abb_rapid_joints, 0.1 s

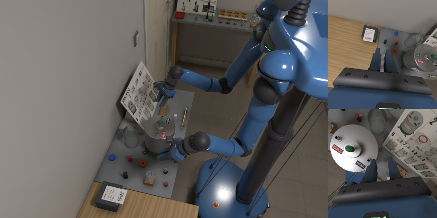R joints -22 16 104 2 -98 154, 556 -18 278, 34 18 -92, 72 -68 13, 32. L joints 39 -3 136 26 -94 153, 451 389 362, 71 1 -71, 1 -100 0, 15. Torso joints 831. Base. Camera 316 1017 1355, 14 -67 -73, -97 -23 2
T_ROB_R: MoveAbsJ [-21.6,16.3,103.8,2.4,-97.6,154.2], vmax, fine, tool0;
T_ROB_R: g_MoveTo 31.5;
T_ROB_L: MoveAbsJ [38.7,-3.3,136.2,25.8,-94.1,153.1], vmax, fine, tool0;
T_ROB_L: g_MoveTo 14.5;
Set_torso [831.3];
Set_base [0.0,0.0,0.0];

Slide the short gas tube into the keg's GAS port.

T_ROB_R: MoveAbsJ [-15.8,7.4,104.4,6.9,-78.9,154.4], vmax, fine, tool0;
T_ROB_L: MoveAbsJ [38.8,-3.3,136.1,25.7,-94.1,153.1], vmax, fine, tool0;
